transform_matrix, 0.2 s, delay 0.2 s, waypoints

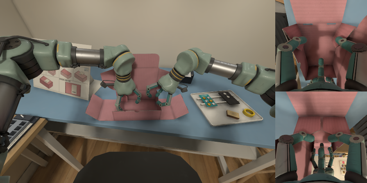R 507 -84 74, 0 48 -88, -87 43 23, 41, tips 0 -28 131, 24 14 131, -26 15 132. L 502 56 62, 7 0 -100, 86 51 6, 88, tips 0 52 147, 44 -26 147, -45 -26 147. Base. Head 0 41. Camera 109 -1 477, 75 0 -66, 0 -100 0
right matrix: -0.484 -0.875 0.004 0.507 -0.767 0.426 0.480 -0.084 -0.422 0.230 -0.877 0.074; gripper: 0.041; thumb: 0.000 -0.028 0.131; index: 0.024 0.014 0.131; middle: -0.026 0.015 0.132
left matrix: -0.513 0.855 0.072 0.502 0.858 0.514 0.001 0.056 -0.036 0.062 -0.997 0.062; gripper: 0.088; thumb: 0.000 0.052 0.147; index: 0.044 -0.026 0.147; middle: -0.045 -0.026 0.147
base: 0.000 0.000 0.000
head: -0.001 0.722

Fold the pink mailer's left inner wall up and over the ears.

right matrix: -0.483 -0.876 -0.007 0.506 -0.767 0.419 0.485 -0.083 -0.422 0.240 -0.874 0.068; gripper: 0.043; thumb: 0.000 -0.030 0.133; index: 0.026 0.015 0.132
left matrix: -0.513 0.855 0.072 0.503 0.857 0.515 0.001 0.068 -0.036 0.062 -0.997 0.061; gripper: 0.075; thumb: 0.000 0.043 0.144; index: 0.038 -0.022 0.145; middle: -0.038 -0.022 0.144
head: 0.002 0.721
